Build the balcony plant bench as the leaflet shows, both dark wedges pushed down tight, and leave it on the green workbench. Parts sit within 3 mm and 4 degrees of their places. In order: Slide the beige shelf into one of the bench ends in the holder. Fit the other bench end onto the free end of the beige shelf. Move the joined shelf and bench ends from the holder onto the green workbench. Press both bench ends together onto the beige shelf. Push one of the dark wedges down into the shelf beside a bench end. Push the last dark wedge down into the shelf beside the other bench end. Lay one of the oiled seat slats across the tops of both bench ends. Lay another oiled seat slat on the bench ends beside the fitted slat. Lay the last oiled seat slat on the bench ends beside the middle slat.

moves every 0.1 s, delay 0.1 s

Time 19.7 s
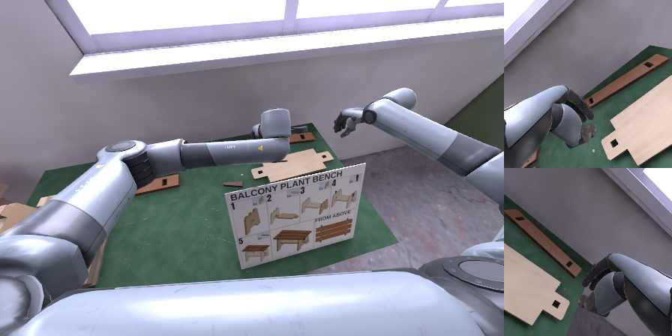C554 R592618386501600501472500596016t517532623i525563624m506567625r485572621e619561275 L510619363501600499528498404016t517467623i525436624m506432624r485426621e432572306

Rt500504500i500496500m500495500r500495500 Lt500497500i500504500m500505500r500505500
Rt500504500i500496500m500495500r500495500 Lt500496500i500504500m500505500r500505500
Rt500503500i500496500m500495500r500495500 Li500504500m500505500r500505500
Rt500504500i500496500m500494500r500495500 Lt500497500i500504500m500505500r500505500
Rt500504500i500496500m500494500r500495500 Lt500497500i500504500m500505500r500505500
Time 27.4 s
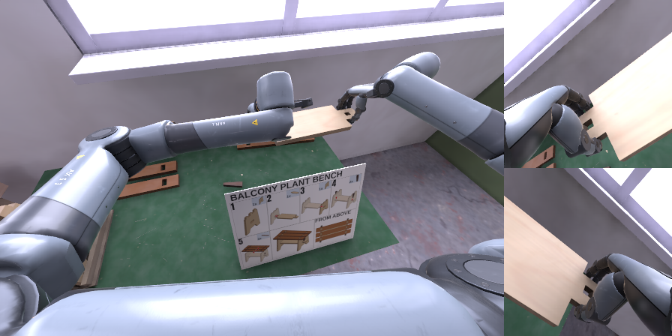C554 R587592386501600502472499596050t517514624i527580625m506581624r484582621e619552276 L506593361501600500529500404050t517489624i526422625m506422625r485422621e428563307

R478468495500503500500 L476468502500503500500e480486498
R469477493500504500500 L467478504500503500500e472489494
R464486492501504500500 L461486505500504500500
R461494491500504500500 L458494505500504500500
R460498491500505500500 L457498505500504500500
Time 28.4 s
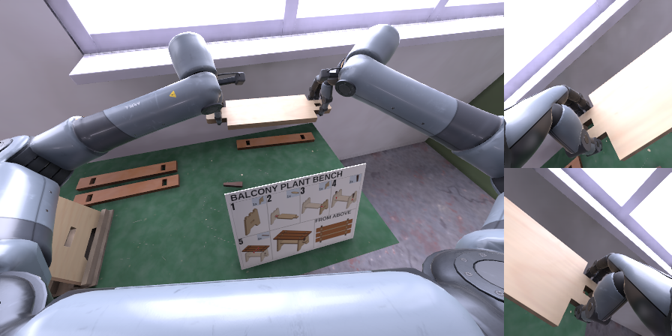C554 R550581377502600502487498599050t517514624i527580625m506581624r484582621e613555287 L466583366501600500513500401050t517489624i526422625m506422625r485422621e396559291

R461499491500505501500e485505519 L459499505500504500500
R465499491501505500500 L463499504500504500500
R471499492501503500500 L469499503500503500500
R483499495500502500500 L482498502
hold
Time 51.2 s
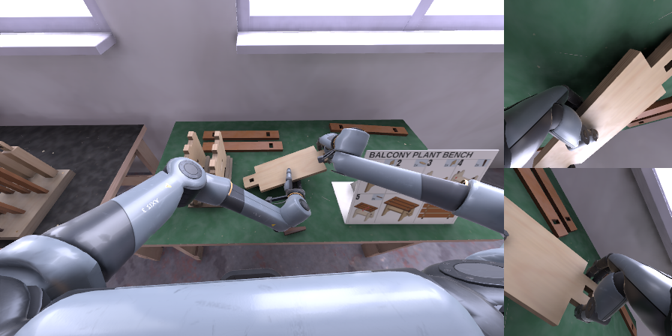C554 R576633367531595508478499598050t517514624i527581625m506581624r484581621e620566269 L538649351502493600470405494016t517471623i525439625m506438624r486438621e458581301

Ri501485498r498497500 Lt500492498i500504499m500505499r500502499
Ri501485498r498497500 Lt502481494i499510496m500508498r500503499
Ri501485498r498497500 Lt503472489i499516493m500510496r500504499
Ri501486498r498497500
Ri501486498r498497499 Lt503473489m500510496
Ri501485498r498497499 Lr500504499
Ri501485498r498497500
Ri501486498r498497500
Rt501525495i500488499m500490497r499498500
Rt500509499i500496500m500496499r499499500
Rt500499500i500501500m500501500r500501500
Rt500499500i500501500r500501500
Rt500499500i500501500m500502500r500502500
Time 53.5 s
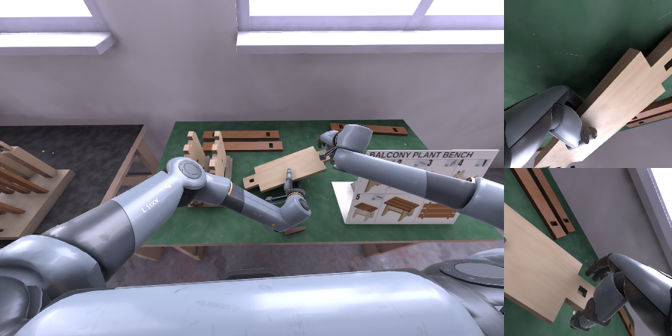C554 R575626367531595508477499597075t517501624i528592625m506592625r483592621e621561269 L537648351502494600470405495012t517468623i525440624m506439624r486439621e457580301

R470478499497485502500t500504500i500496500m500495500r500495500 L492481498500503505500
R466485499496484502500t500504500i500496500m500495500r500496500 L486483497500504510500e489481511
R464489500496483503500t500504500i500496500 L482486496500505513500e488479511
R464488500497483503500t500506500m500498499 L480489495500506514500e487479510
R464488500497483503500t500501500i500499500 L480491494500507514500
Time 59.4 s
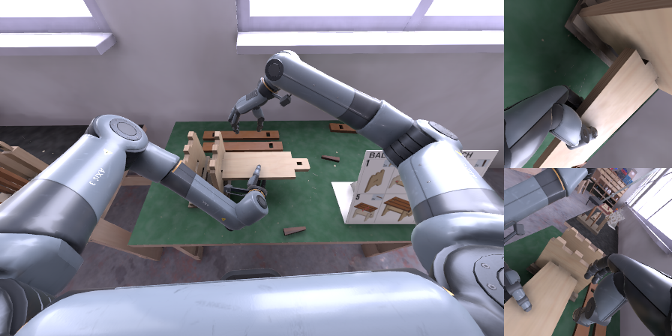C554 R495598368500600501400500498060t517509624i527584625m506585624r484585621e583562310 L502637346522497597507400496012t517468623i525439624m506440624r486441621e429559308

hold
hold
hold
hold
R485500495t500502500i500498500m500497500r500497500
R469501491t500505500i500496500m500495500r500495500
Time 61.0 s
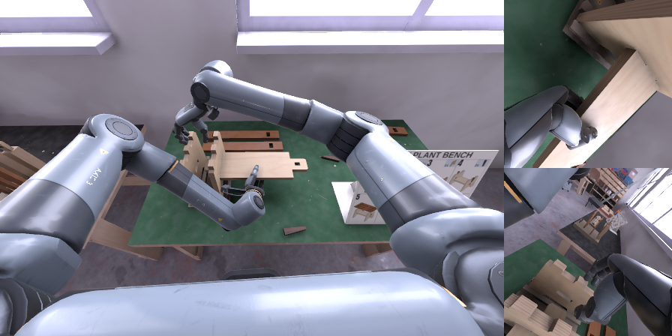C554 R445600353500600500400500498050t517514624i527580625m506580624r484580621e548561317 L501637346522497597507400496012t517468623i525439624m506440624r486441621e429559308

R486500495
R496499498
hold
hold
hold
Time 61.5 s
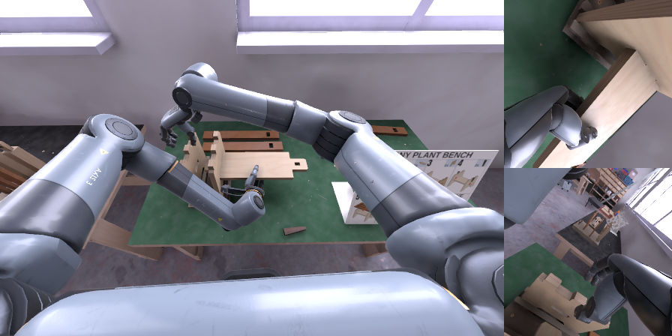C554 R440600352499600501400499498050t517514624i527580625m506580624r484580621e545561317 L501637346522497597507400496012t517468623i525439624m506440624r486441621e429559308

hold
hold
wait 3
R500512499500499500500t500505500i500495500m500495500r500495500
R501525499t500508499i500496500m500498500
R501530499t500502500i500499500m500499500r500498500e501510498
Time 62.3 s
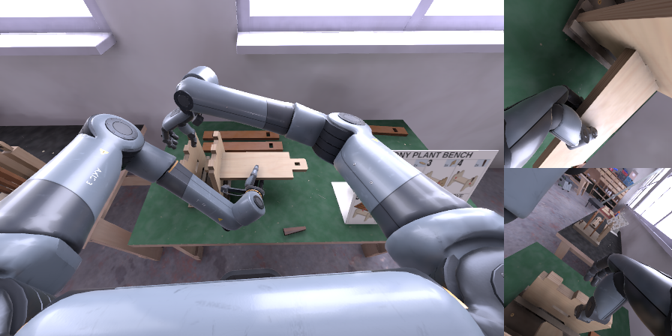C554 R440605352499600501400499497043t517518624i526576625m506577624r485577621e545563316 L501637346522497597507400496012t517468623i525439624m506440624r486441621e429559309

R500528500t500504500i500497500m500498500r500499500
R500526500t501512498i499492499m500495499r500499500
R500524499t500502500i500499500m500499500
R500515499t500496500m500500501
Rm500501501
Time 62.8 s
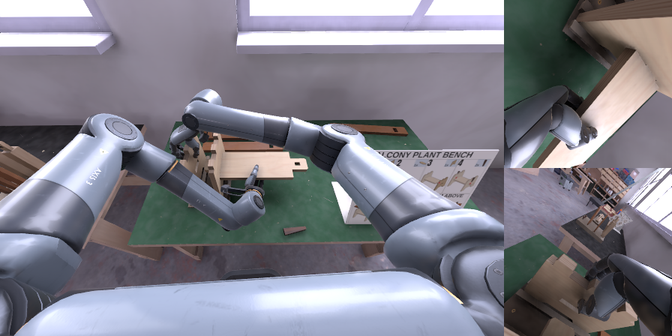C554 R440618352500600501400500498036t517522623i526574624m506575625r485575621e544568315 L501636346522497597507400496012t517468623i525439624m506440624r486441621e429559308

Li499515495r500504499
Rt500502500i500497500m500497499r500497500
Rt500504500i500495500m500494499r500495500
Rt500504500m500495500r500495500
Rt500504500i500495500m500496500r500495500
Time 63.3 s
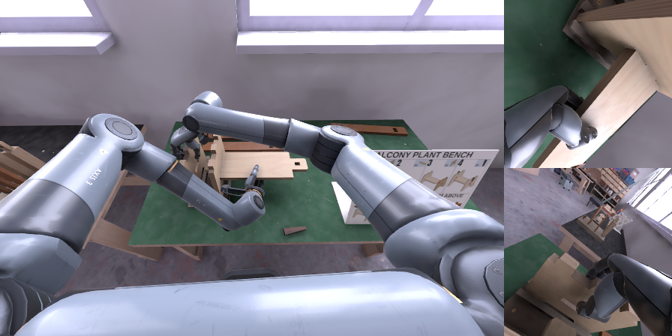C554 R440618352499600501400499498032t517523623i526571625m506570624r485571621e544568315 L501636346522497597507400496012t517468623i525439625m506440624r486441621e429559308

Ri500495500m500496500r500495500
Rt500503500i500495500m500495500r500495500
Rt500503500i500495500m500496500r500495500
Rt500503500i500495500m500495500r500495500
Rt500503500i500495500m500495500r500495500
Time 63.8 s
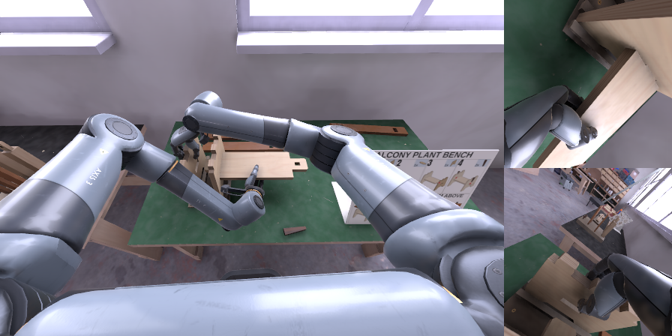C554 R440618352499600501400499498020t517527623i525563625m506564624r486563621e544568315 L501636346522497597507400496012t517468623i525439625m506440624r486441621e429559308

Rt500504500i500495500m500495500r500495500
Rt500504500i500495500m500495500r500495500
Rt499500500i500499500m500499500r500499500
Rt501511497i500495498m500498499r500498499
Rt502523492i499489495m500496497r500496499
Rt503530488i499484493m500493496r500495498
hold
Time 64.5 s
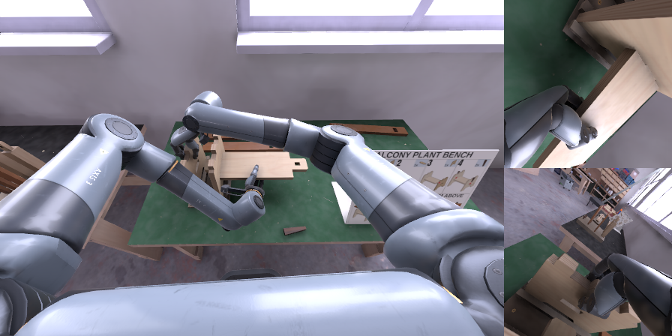C554 R440618352499600501400499497012t517530623i525559624m506559624r486559621e544568315 L501636346522497597507400496012t517468623i525439625m506440624r486441621e429559308

Rm500492497
hold
Rt504528489
R500497500
R500488499
R500476498500500500500
R499464498500499500500
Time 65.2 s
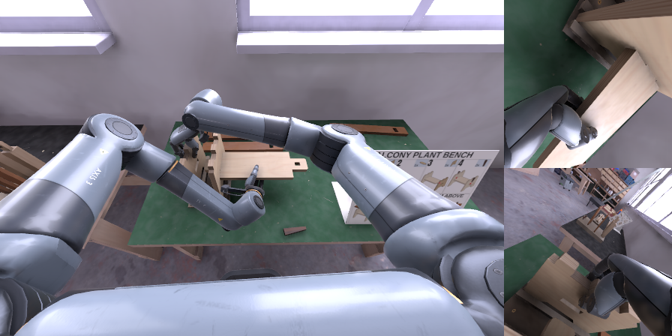C555 R440613351499600501400499497012t517530623i525559624m506559624r486559621e545566315 L501636346522497597507400496012t517468623i525439625m506440624r486441621e429559308

R500456498500499500500
R500449499501498500500
R500446499500498500500e498473505
R500444499500498500500e497471504
R500443499500498500500e494471503
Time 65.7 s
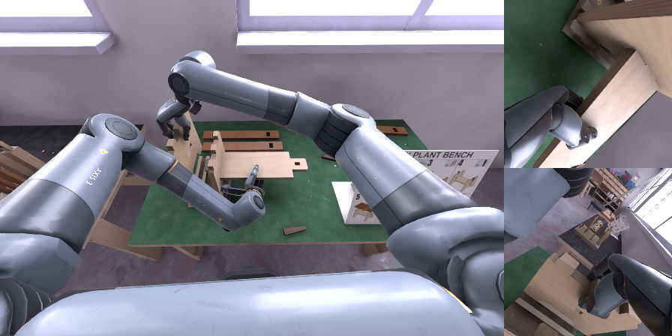C554 R440588351499600501400499494012t517530623i525559624m506559624r486559621e544554317 L501637346522497597507400496012t517468623i525439625m506440624r486441621e429559308

R501443499500498500500
R502444498501498500500
R508446498501498500500
R518453499500498500500
R534470500
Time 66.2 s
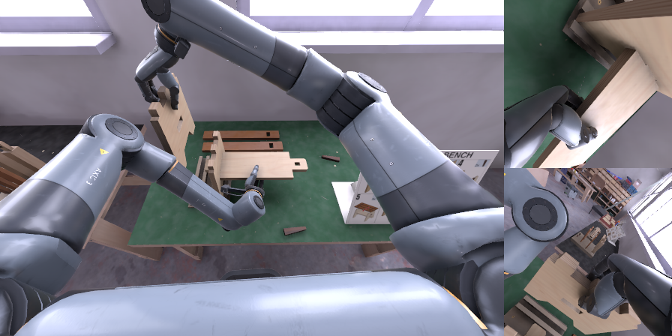C554 R444559351499600501401499490012t517530623i525559624m506559624r486559621e544541318 L501636346522497597507400496012t517468623i525439625m506440624r486441621e429559308

R548488500e541501502
R556498501
R557500501
R555501500
R555501499
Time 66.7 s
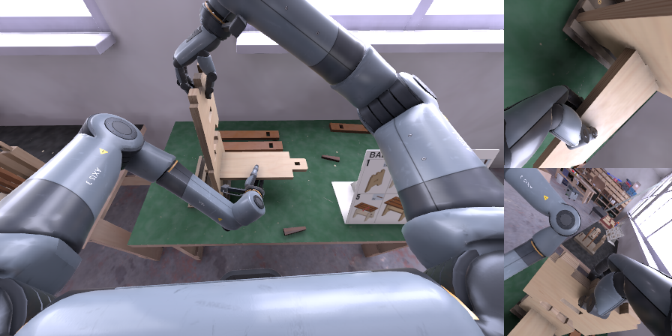C555 R472557352498600501401498490012t517530623i525559624m506559624r486558621e567545317 L501636346522497597507400496012t517468623i525439625m506440624r486441621e428558308

R554500500
R555500500e540506485
R556500500e539502483
R556501500
R554501500
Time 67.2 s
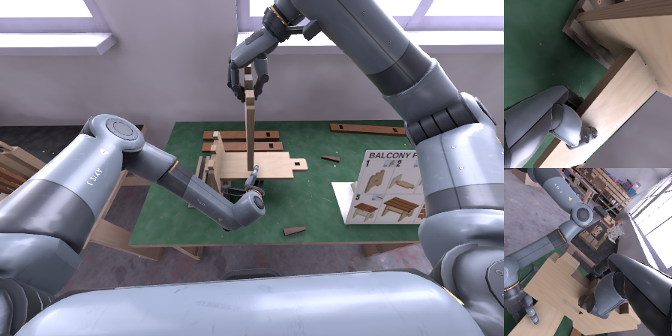C554 R501557353498600502401498490012t517530623i525559624m506559624r486558621e589549309 L501636346522497597507400496012t517468623i525439625m506440624r486441621e429559308

R554501500
R554505500
R553509500499499500500
R552516501e526503475
R549522501
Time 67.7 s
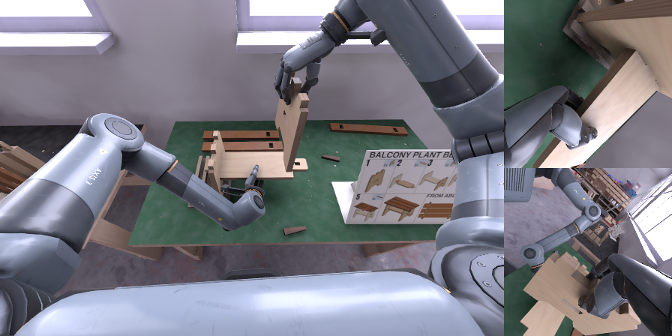C554 R530562354498600501401498489012t517530623i525559624m506559624r486558621e605551296 L501636346522497597507400496012t517468623i525439625m506440624r486441621e429559308

R546528500
R542533500
R538537500
R536539500
R534540500
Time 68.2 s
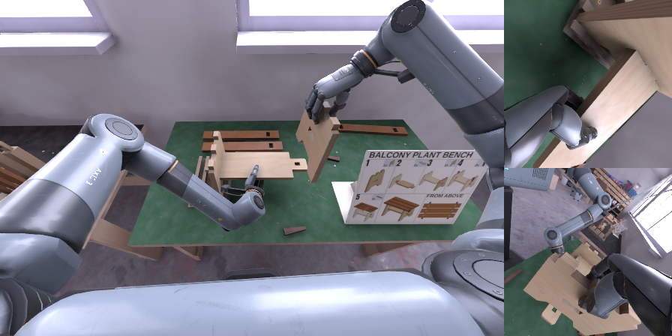C554 R553581355498600501401498489012t517530623i525559624m506559624r486558621e615556284 L501637346522497597507400496012t517468623i525439625m506440624r486441621e429559308

R531540500
R524538500e506506487
R517537499
R509535499
R503534499
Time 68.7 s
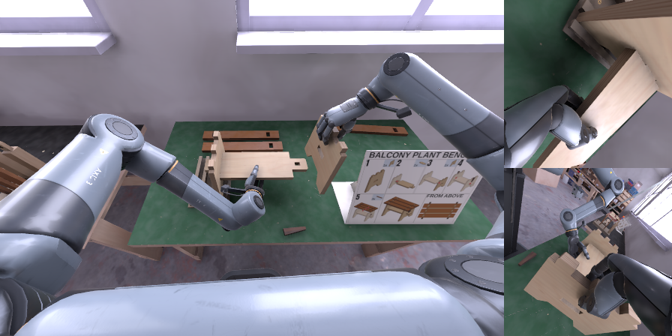C554 R565603355498600501401498489012t517530623i525559624m506559624r486558621e617562278 L501637346522497597507400496012t517468623i525439625m506440624r486441621e428559308

R501534499
R499531499
R491521499
R484510499 Lt500475490r500505498
R487502498
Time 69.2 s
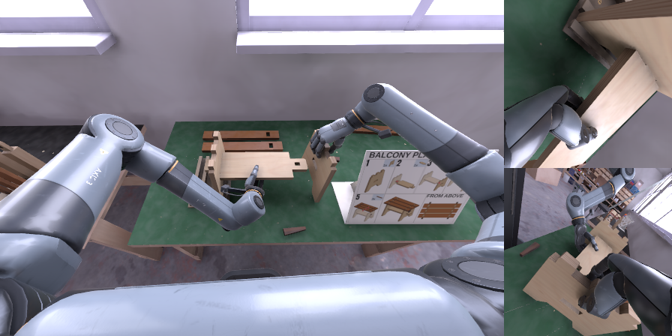C554 R562618355498600500401498489012t517530623i525559624m506559624r486558621e615568278 L501637346522497597507400496012t517468623i525439625m506440624r486441621e428559308

R495498498
hold
hold
hold
hold
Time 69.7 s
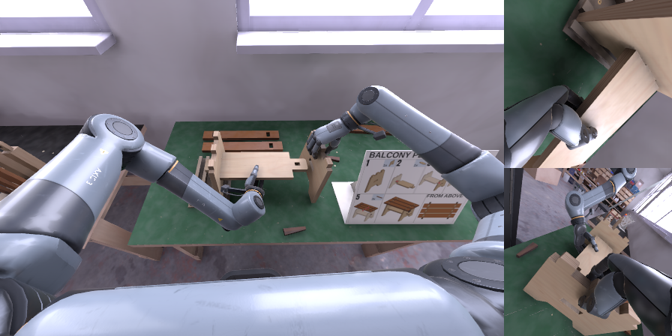C554 R561618355499600501401499489012t517530623i525559624m506559624r486558621e615568278 L501637346522497597507400496012t517468623i525439625m506440624r486441621e428559308

R495498499501501500500
R491499498501503500500
R489500497501503500500
R490500497501503499500
R494499498
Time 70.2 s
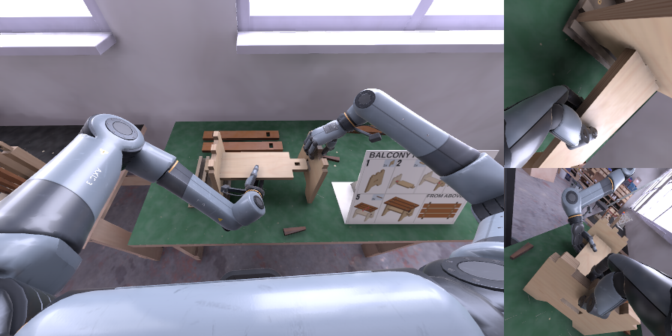C554 R557619355499600502400499493012t517530623i525559624m506559624r486558621e615569277 L501637346522497597507400496012t517468623i525439625m506440624r486441621e429559308

hold
hold
hold
hold
R498497498
R497496498
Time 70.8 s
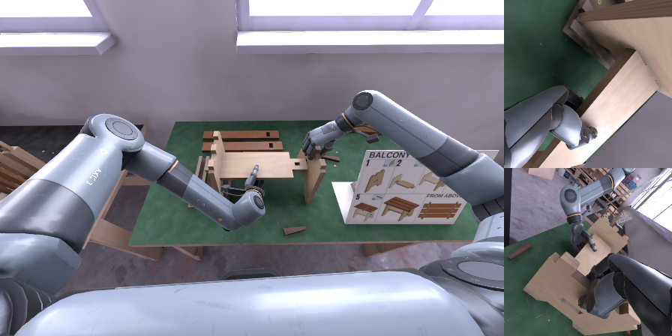C554 R557619354499600502400500494012t517530623i525559624m506559624r486558621e615569277 L501637346522497597507400496012t517468623i525439625m506440624r486441621e429559308

R496496499
R495497499
R494498499
R494497499
hold
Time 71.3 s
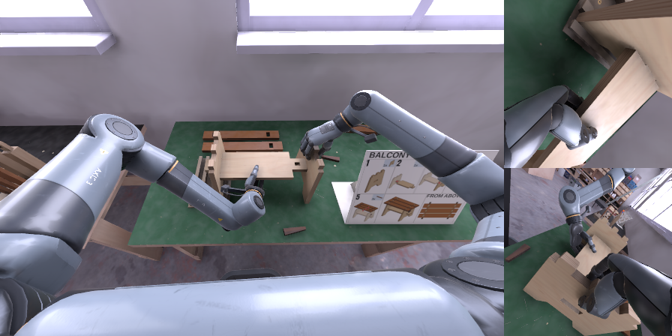C554 R554619354499600502400500494012t517530623i525559624m506559624r486558621e615569278 L501637346522497597507400496012t517468623i525439625m506440624r486441621e429559308

hold
hold
R498498499500500506500
R496497500500499510500e500503498
R492497499500499508500
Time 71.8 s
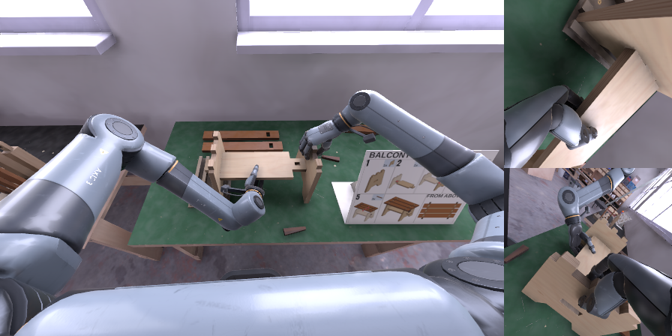C554 R553618354494600502400494494012t517530623i525559624m506559624r486559621e615570277 L501637346522497597507400496012t517468623i525439625m506440624r486441621e429559308

R488498499
R486498499
R485497499
R486497499
R487498499
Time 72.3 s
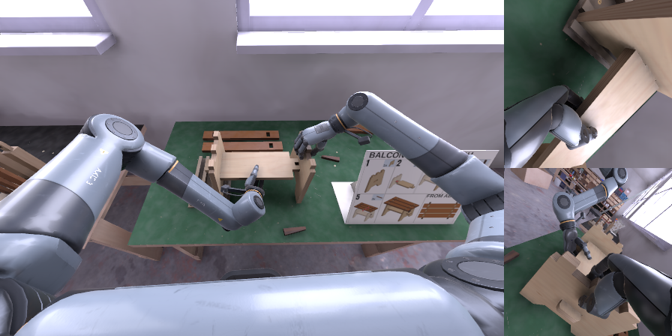C554 R547618354490599502401490493012t517530623i525559624m506559624r486558621e613572279 L501637346522497597507400496012t517468623i525439625m506440624r486441621e429559308

R487498499500500499500
R487498498500500498500
R489497498500500496500
R491497499501500494500
R494497499
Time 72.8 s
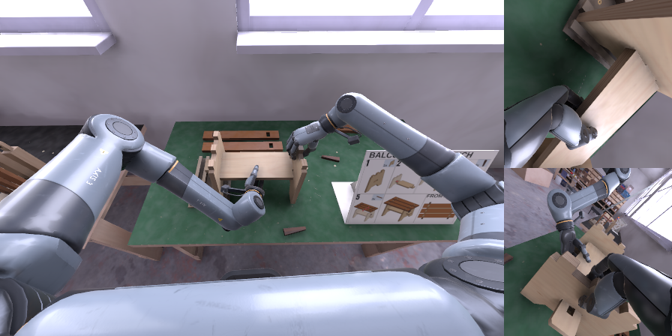C554 R541618354494600502400494493012t517530623i525559624m506559624r486558621e611572282 L501637346522497597507400496012t517468623i525439625m506440624r486441621e429559308

Rt502527489m500492496
hold
hold
R500489499 L500490500
R499481499500499501500 L499481500
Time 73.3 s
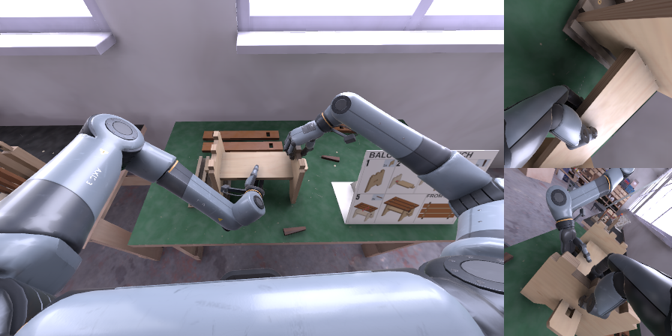C554 R540618354496600502400496493012t517530623i525559624m506559624r486558621e611572282 L501636346522497597507400496012t517468623i525439625m506440624r486441621e428558308

R499477498500499502500 L500475500e498483502
R501479498 L501475499502499501500i499517494m500513494r500504498
R506480501500498501500 L507476500502498501500
R511484504501496501500 L513481501502496500500
R517491507501494501500 L520488502502494500500
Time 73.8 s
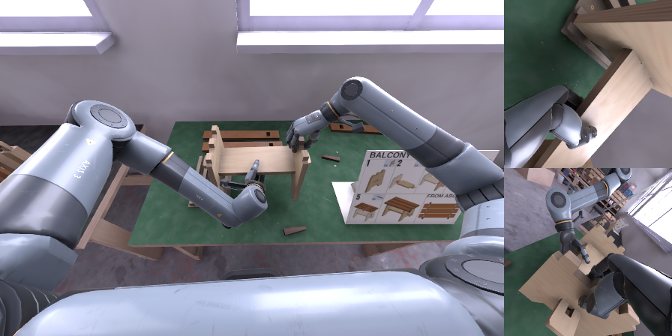C554 R541607355494600502401494490012t517531623i525559624m506559624r486558621e612568284 L503626347520497598507400496012t517467623i525437625m506439624r486441620e429552309

R522497511500492501500e497494507 L525494502501493500500
R523500512500492500500e495496509 L528497502501492500500
R523500512500492500500e493499510 L527498502501492500500
R522500511500492500500e492500510 L527498501501493500500
R521500511501492500500e492498511 L526497501501493500500i499518493r500503499
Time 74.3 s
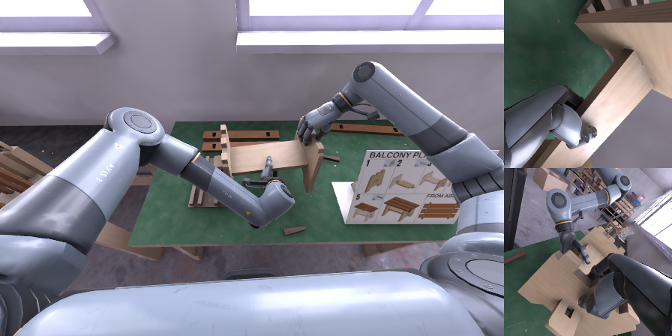C555 R552606361493600501403493477012t517531623i525560625m506559624r486558621e608567288 L515625348506497600508400496012t517466623i525437625m506439624r486441620e445559310

R521501511501492500500 L526498502501492500500
R520502511500492500500 L525500502501492500500
R517508509500494499500 L521506501501494500500
R512515506501496499500 L516513500501496500500
R506519502501497500500 L508517500
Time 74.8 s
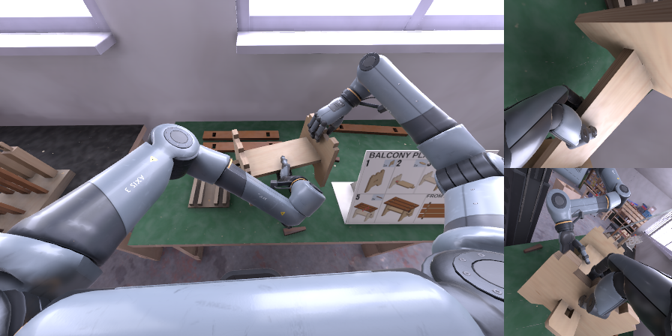C555 R563609367493600500407493464012t517531623i525559625m506559624r486558621e603567294 L528628350493496600509400497012t517466623i525437625m506439624r486441620e460566306

R501520499 L502518499
R499517498 L499516499500500500500
R499513498 L499512499e500511496
R499510499 L499508499e498513496
R499507499 L499506498e498511496
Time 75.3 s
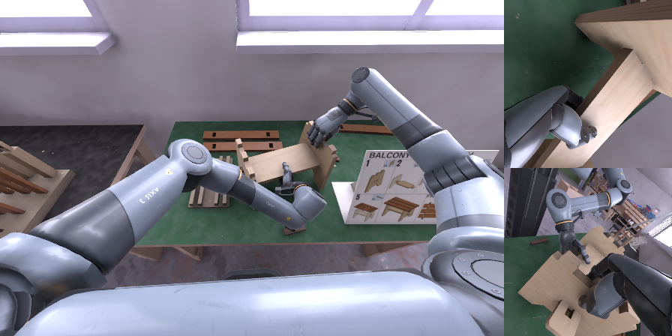C555 R564619368493600500408494462012t517531623i525559625m506559624r486558621e602570294 L529637351492496600509400497012t517467623i525437625m506439624r486441620e463573303

R499502499 Le499505498
hold
L500501498
R500500499 L500501499i499516495r500503499
hold
hold
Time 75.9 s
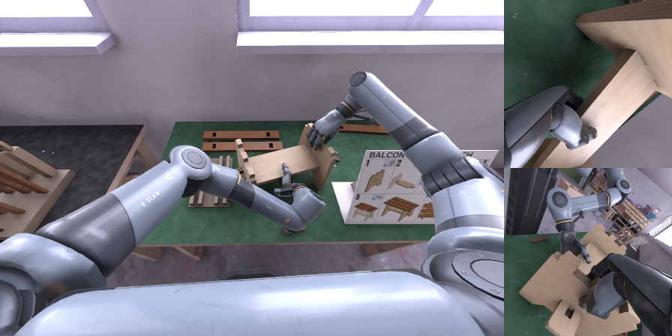C554 R564620368493600501407494463012t517531623i525559624m506559624r486558621e602571294 L529639351492496600509400497012t517468623i525439625m506440624r486441620e462574303

R499502499t501521493i499487495m500494497r500497499 L500501499t501480493i499511496m500509495r500502499
Rt500507498i500496499m500498499r500499500 Lt500493498i500504499m500503499r500501500
Rt500501500i500499500m500499500 Lt500501500i500499500m500499500r500499500
Rt500501500m500499500 Li500498500m500498500r500498500
Ri500499500m500499500r500499500 Lt500501500i500498500m500498500r500497500
Rt500505499i500498499 Li500497500m500497500r500497500
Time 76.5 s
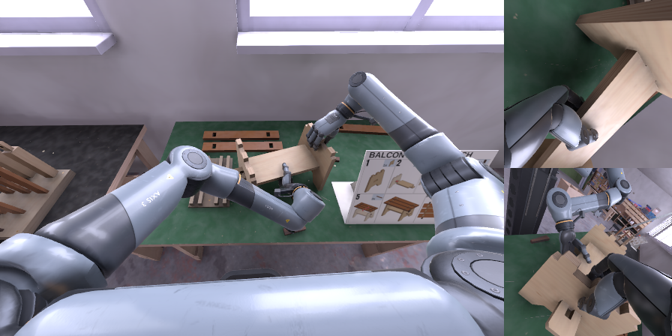C554 R564621368493600501408494463015t517528624i525560625m506559624r486558621e602571294 L529639351492496600509400497017t517472624i525437625m506439624r486440620e463574303

R500500500t501510498i500496498 Lt500504499i501494500m500494500r499493500
Rt501513497i500494498m500498499 Lt500506500i501493500m500493501r499492501
Rt501513497m500497499r500498499
Rt501513497i499493498 Lt500502500m500497500r500497500
Rt501509498i500495499m500498499 Lt500501500m500497500r500497500
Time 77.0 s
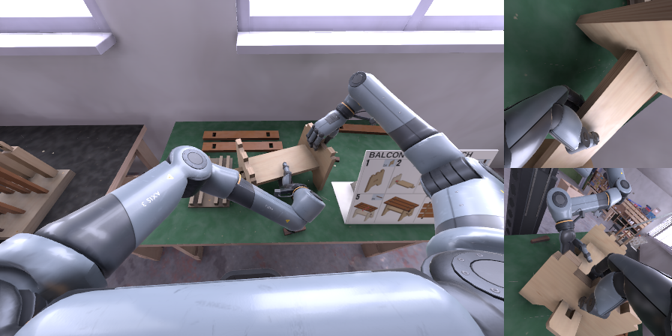C554 R564621368493600501408494462014t517529623i525560625m506559625r486558621e602571294 L529639351492496600509400497030t517477623i526430625m506431625r485431621e463574303

R500499500t500503499i500498499m500499499r500499500 L500499498t500506500i501494500m500492500r499492500e498504499
R501498500t500500499i500500499m500501500r500501500 L500499494t500502500i500498500m500497500r500497500e497508497
Rt500499500i500501500 L500499488t500506500i501494500m500494500r499494500e496511496
R501499500t500501500 L500499482t500502500i500498500m500499500r500498500e496515494
Rt501500500i500501500m500501500r500502500 L501498474t500507500i501493500m500493500r499493500e496517493
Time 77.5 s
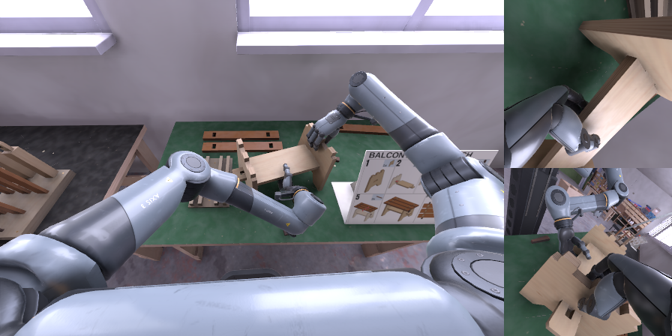C554 R565620368493600501408494463017t517527624i525561625m506560624r486559621e602571294 L530639346492497600509400497042t517483623i526424625m506424625r485423621e461579301

R500496500t500498500i500503500m500503500r500503500 L502496468501499500500t500502500i500499500m500499500r500499500e497519490
R500482500t500492500i501510500m500511500r499512500 L504489464501498497500t500506500i501494500m500494500r499494500e498518490
R500466500t500498500i500504500m500505500r499507500 L505483465502497493500t500510500i501490500m500490500r499490500e496521487
R500455500498503500500t500495500i501507500m500508500r499509500 L505487475504496488500t500515500i501485500m500485500r499485500e495526483
R500453500496506500500t500492500i501510500m500510500r499510500 L506494487505495485500t500517501i502484500m500483500r499486500e497522484
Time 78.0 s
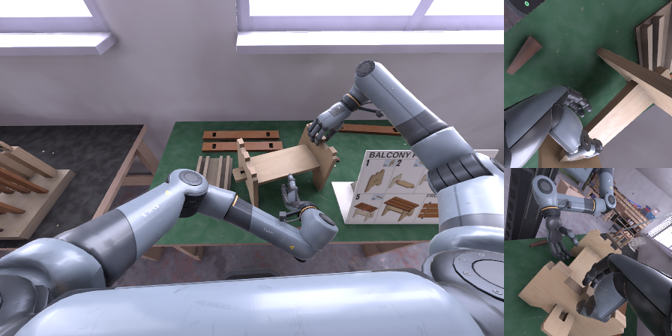C554 R564608369493600500407493464030t517522624i525568625m506568625r485569621e603566295 L532633329488495599499400495067t517495624i527411625m506411625r484411621e458590295

R501461501494510499500t500486500i501515500m500515500r499511500 L506498494505494483500t501515499i501487499m500483499r499487500
R501473503492514499500t500484500i502516500m500516500r499513500 L507500496505494483500t500512498i501492499m500488499r499487500
R502485504491516500500t500483500i502517500m500517500r499516500 L507500496505494483500i501493498
R503492504491516500500t501486500i502517500m500517500r498519500 L506499496505494483500t500504499
R504496505492516500500t500484498i502516499m500517500r499516500 L505498496505494483500
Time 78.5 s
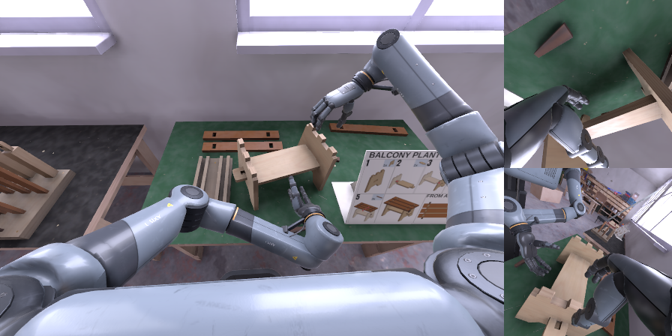C554 R565594369492599487401491489079t517498624i528594625m506594625r483593621e604561296 L535632326474492596469406484096t517513622i529395623m506394624r482393621e459595290

R504499506492516500500i501511499m500513500r499514500e502495499 L504497496505494483500
R504500505492516499500i501506499 L503497496504494483500
R504500505492516499500 L501496497503493483500
R504500505492517500500 L499494498503492483500
R504500505492517500500 L497492499503492483500
